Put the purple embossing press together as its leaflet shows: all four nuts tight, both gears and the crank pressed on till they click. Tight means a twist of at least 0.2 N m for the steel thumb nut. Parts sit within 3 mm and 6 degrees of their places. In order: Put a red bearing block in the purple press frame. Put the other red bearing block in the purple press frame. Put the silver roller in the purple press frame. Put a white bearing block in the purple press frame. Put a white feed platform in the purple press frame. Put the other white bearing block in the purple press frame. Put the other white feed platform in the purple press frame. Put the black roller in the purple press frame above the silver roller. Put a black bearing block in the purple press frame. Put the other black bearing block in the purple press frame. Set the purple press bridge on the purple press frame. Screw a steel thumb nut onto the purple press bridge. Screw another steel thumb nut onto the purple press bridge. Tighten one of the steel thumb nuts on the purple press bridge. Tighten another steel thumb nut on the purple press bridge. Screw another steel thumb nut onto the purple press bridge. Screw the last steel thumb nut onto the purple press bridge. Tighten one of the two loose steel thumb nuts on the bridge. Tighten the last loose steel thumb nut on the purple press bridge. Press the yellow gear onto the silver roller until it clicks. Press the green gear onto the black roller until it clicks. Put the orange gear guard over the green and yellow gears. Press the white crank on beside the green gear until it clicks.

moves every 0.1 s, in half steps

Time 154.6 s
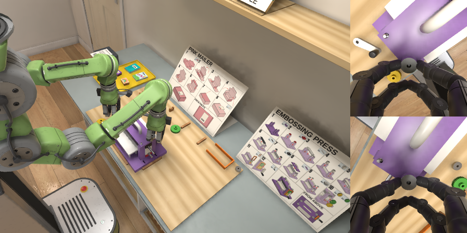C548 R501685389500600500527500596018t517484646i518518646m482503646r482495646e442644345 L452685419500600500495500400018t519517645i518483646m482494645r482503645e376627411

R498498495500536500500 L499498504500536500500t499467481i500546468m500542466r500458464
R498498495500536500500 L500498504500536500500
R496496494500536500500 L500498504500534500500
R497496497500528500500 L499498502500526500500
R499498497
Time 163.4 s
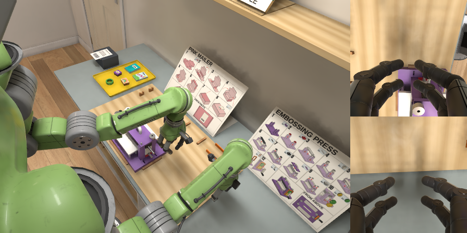C548 R563699341500600500579500561041t518472646i518528646m482528646r482473646e504661297 L516682377500600499423500436016t519516647i518484647m482484647r482516646e444642359

R498540499e502542501 L498540499e502542501
R498538499e502542501 L498540499e502540501
R498534499e502540501 L498536499e502538501
R498524499e504532501 L496526499e504532501
R498512499e503516503 L498510499e504518501
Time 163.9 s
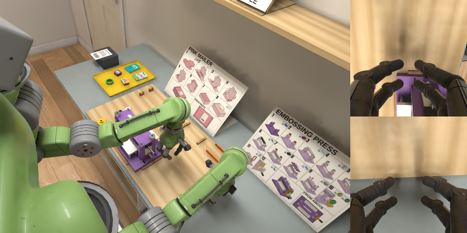C548 R563708341500600500579500561041t518472646i518528646m482528646r482473646e504671297 L516692377500600499423500436016t519516647i518484647m482484647r482516646e444652359

hold
hold
hold
hold
R495494502500476500500 L498500512501492498500
R491488507500450500500t500506500i500494500m500494500r500506500 L499498525501482498500
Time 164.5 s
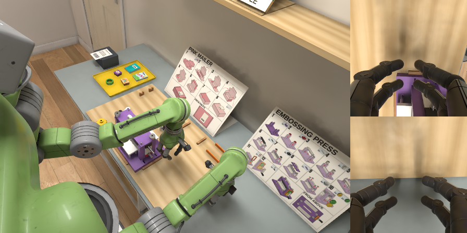C548 R563709341500600500578500563041t518472646i518528646m482528646r482473646e504671297 L517693377500600500424500435016t519516647i518484647m482484647r482516646e445653360

R486486514501430498500t500511500i500489500m500489500r500511500 L501500539503474497500
R482486519501420498500t500506500i500495500m500495500r500504500 L500504547503470497500
R484488522501414498500t500509497i500486496m500486496r500513496 L500506553502466494500
R483490524500412500500t500501500i500499500m500499500r500501500 L498510557502466494500
R487490525500412500500t500502500i500497500m500497500r500503500 L498512559504466495500
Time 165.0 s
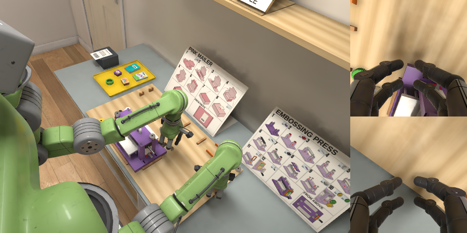C548 R559705346501600500511500599016t518483645i518515645m482515645r482485644e502667299 L517694390503600502446503416016t519516647i518484647m482484647r482516646e445653364

R488492526501412498500t500514495i500481492m500481492r500519492 L498512559502464494500
R493494525501412498500t500500501i500501501m500500501r500499501 L496514558501462496500
R495496524501412498500t500503499i500495499m500495499r500505499 L491516559501462496500
R497496525499412497500t500493503i500510504m500509504r500491504 L489516558501462496500
R502496524499412497500 L488516555500462496500
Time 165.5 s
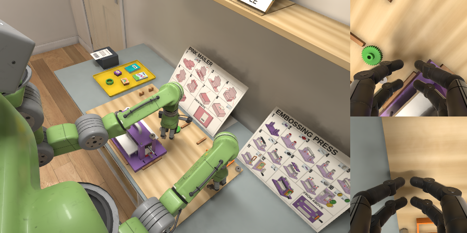C548 R558704353501600501434500575007t518487645i518511644m482510644r482489644e503663302 L516698407505600504478505402016t519516647i518484647m482484647r482516646e446654369

R506498524501412498500i500506502 L486518555500462496500e501512522
R509500522501412496500 L483520553499460497500e499514521
R511500523500412496500 L479522552499456497500
R513500522499412497500 L475524546499456497500
R518500521499412497500 L475524538498460499500
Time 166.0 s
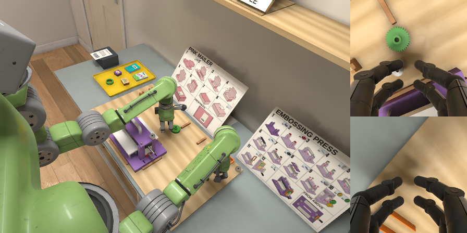C548 R560704360502600502400502503017t518484646i518516646m482516646r482484646e505658306 L511704421506600504517503402016t519516647i518484647m482484647r482516646e445657375

R521502518500412496500 L476524530498464499500
R525502518500412496500 L483522517500470500500
R527502519500412496500 L486520508500478500500
R532502518500412496500 L495512502501488498500
R534504517500412496500
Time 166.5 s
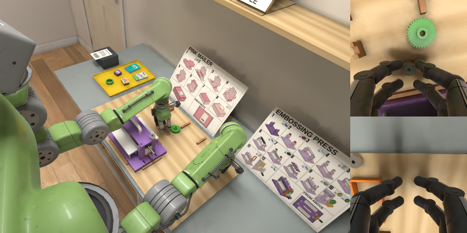C548 R568706366503600502430504429017t518484646i518516646m482516646r482484646e511653310 L507710426505600504540501408016t519516647i518484647m482484647r482516646e443658376

R538502518500412496500
R541502517498412495500
R543502516498412495500
R548502515500412496500
R550502514500412496500e541482521 Le503498503
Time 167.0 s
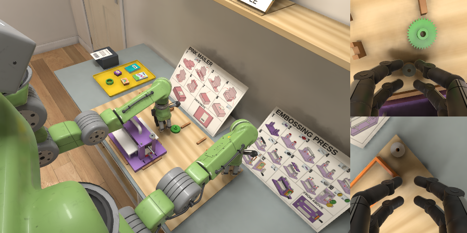C548 R578707370504600503496503400017t518484646i518516646m482516646r482484646e520645317 L507710426506600504540502408016t519516647i518484647m482484647r482516646e443658376

R551504512498412493500
R552506510498412493500
R550504510498416495500
R538508506500430496500
R525510503500448496500
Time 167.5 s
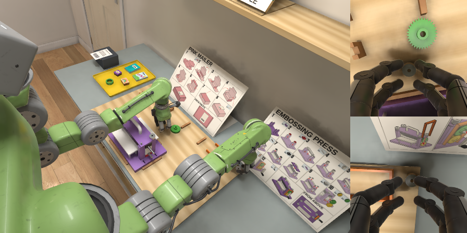C548 R592709374504600503568499427017t518484646i518516646m482516646r482484646e531637322 L507710426506600504540502408016t519516647i518484647m482484647r482516646e443658376

R511508500500470496500
R503500499501490498500
hold
hold
hold
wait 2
